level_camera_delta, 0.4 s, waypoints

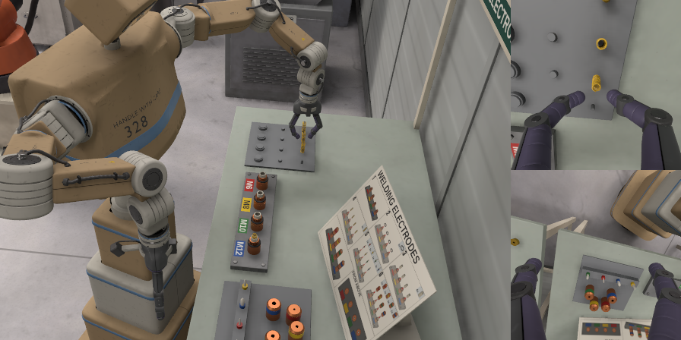R -167 970 725, 0 100 0, -12 0 99, 126, tips 0 -74 146, 0 74 147. L 208 1159 1505, 0 100 0, 100 0 6, 26, tips 0 21 146, 0 -21 147. Base. Camera 1245, 2 66 75, 100 -4 0

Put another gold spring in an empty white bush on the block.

R500500500i500500500 L501526499501500500499t500500500i500500500 B500500500
